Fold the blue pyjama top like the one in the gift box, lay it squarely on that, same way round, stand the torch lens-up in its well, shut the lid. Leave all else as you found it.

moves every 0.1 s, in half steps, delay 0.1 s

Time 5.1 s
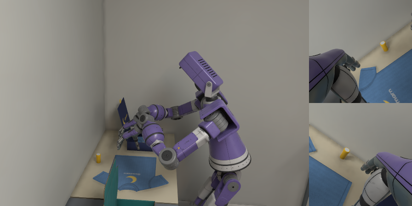C519 R468707676500600500400500506096t515488623i521606624m504606625r487607622e554674716 L473695618500600500599500489096t515512623i521394624m504394625r487393622e529675552

hold
hold
R498506500t500501500i500499500r500497500 L493510491t500499500i500501500r500503500
R494514499t500511503i500494502m500497501r500494500 L483520482t500490503i500506502m500503501r500506500
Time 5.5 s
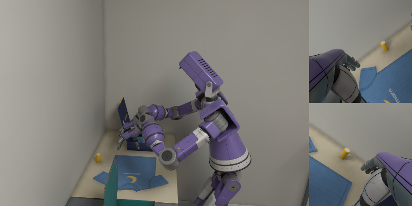C519 R468707676500600500400500506096t515488623i521606624m504606625r487607622e554674716 L473695618500600500599500489096t515512623i521394624m504394625r487393622e529675552

R490522500t500501501i500499501m500498500r500498500 L476530473500498500500t500499500i500501500m500502500r500502500
R488524500t500504501i500495501m500496500r500495500 L471534470t500496501i500505501m500504500r500505500
R488528500t500503500i500497500m500496500r500495500 L469540466500496500500t500497500i500503500m500504500r500505500
R488530500i500496500m500494500 L468542464t500494500i500503499m500506500
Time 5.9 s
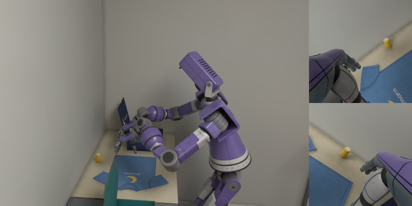C519 R466711676500600500400500506096t515492624i521601626m504604626r488602622e553675715 L468700613500600500599500490094t515508624i521401626m504397626r488398622e531676550

R488532500i500497499r500495500 L468544464i500503499r500505500
R488532500t500504500i500497498m500494500r500495500 L470546466500498502500t500496500i500505499m500506500r500505500
R490530500t500507500r500495500 L473544468t500495500i500501499r500505500
R490528500t500495499m500496500r500495500 L480540473500498500500t500495500i500502499m500504500r500505500
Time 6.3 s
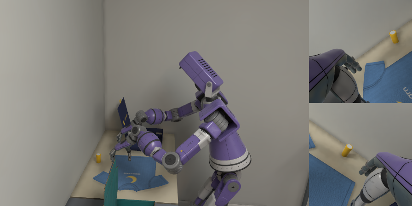C519 R463718676500600500400500506080t515499626i521592626m504596626r488594622e553677712 L461711605500600500600500492080t515501624i521408626m504404626r488406622e534678546

R492526501t500491499i500497500m500496500r500496500 L484538478500498500500t500496500i500502500m500505500r500505500
R494524499i500495500m500496500r500495500 L489538481t500496500i500505500r500505500
R496524501m500495500 L489536483t500496500i500505500m500505500
R496526501i500496500m500495500r500495500 L492536485500498500500t500496500m500505500r500504500
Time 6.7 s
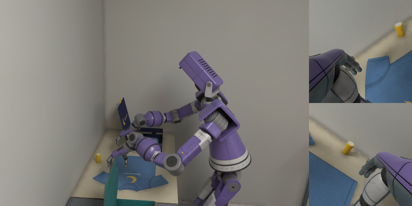C519 R462723676500600500400500506083t515493624i521589626m504592626r488589622e553678711 L458718601500600500600500493071t515496624i521410626m504409626r488412622e535679546

R494526501i500496500m500495500 L492536485t500496500i500504500m500505500
R494524501i500495500m500495500r500496500 L492536485t500496500i500505500m500505500r500505500
R496522501m500495500 L492534487t500496500m500505500
R496520501t500511502i500496500m500498499r500496500 L494532489t500490500i500505500r500504500e504502497
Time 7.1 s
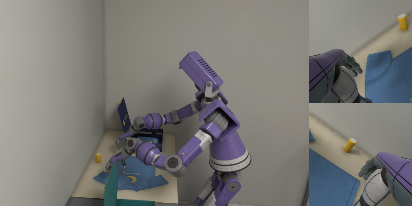C519 R461728676500600500400500506078t515492624i521583625m504585626r488584622e553679709 L456725598500600500600500493060t515491624i521416625m504415626r488416622e537681546

R496518499t500527502i500488499m500494499 L495528491t501475496i500513498m500507498r500503500
R496516501t500504500i500496500m500495500r500496500 L497526490t500498500i500504500m500504500r500504500
R498514500t500500498i500499500r500497500 L497522494t500499500i500502500m500503500
R500510500t500499498m500498500 L497516496t499509502i500497501
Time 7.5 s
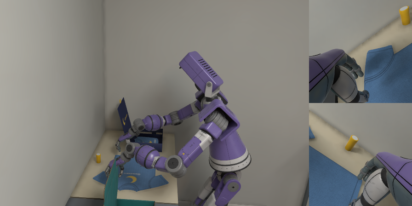C519 R460732676500600500400500506056t515506626i521575625m504579625r488579622e552681707 L455732596500600500600500493039t515477624i521425625m504422625r488421622e538682546

R500506500t500506499 Lt500504500m500501500
Rt500511500 Lt500503500
Rt500509500i500495500m500497500
Rt501522497i500487498m500493499
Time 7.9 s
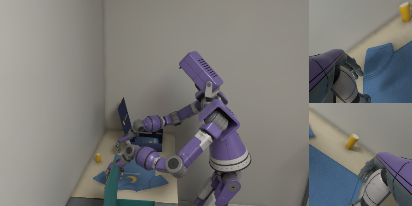C519 R460733676500600500400500506050t515512625i521577625m504577625r488578622e552681707 L455733595500600500600500493045t515483624i521424625m504423625r488422622e538682546

Rt500503500i500501500m500500501 L500500500
R500506500m500503500 L500506500
R500512500 L500512500
R500520500 L500520500
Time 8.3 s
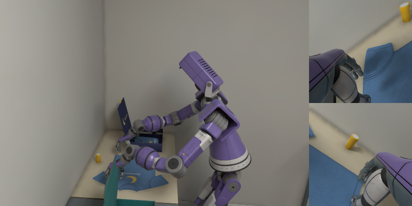C519 R460734676500600500400500506042t515519624i521575625m504576625r488578622e553681707 L455734595500600500600500493045t515483624i521424625m504423625r488422622e538682546

R500524498 L500524498
R500528500 L500528498500498500500
R498526500m500499500 L498526498
R498526500 L500526500
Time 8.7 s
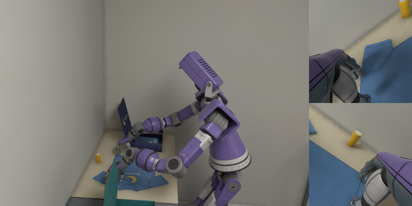C519 R460739676500600500400500506045t515517625i521576625m504577625r488578622e553683705 L455739595500600500600500494045t515483624i521424625m504423625r488422622e539684548

R500526498 L500526500
R500522500 L500522500
R500516500 L498516498
hold
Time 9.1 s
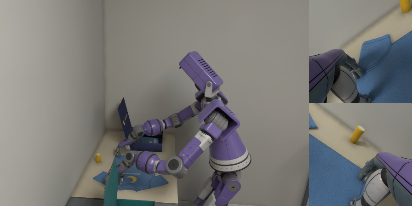C519 R459743676500600500400500506045t515517625i521576625m504576625r488578622e553684703 L455743595500600500600500494045t515483624i521424625m504423625r488422622e539685549

Rm500501501
R500508500t500501500
hold
Rt500503499i500498500m500499500r500497500 Lt500497500i500501500m500502500r500503500
Rt501511498i500495499m500497499r500493500 Lt501489498i500506499m500503499r500507500
Rt502522496i500489498m500494499 Lt502478496i500512498m500506499
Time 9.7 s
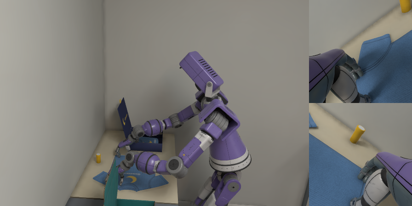C519 R459744676500600500400500506043t515517624i521575625m504575625r488576622e552684703 L454744595500600500600500494043t515483624i521424625m504424625r488424622e539685549

Rt502527493i500485497m500492498 Lt502472492i500516496m500508498r500505500
Rt502521494i500487498m500492499r500496500 Lt501480495i500513498m500507499r500504500
Rt500507498i500493499r500495500 Lt500495499i500506500m500505500r500505500
Rt499498502i500498501r500495500 Lt499504503i500501501r500505500
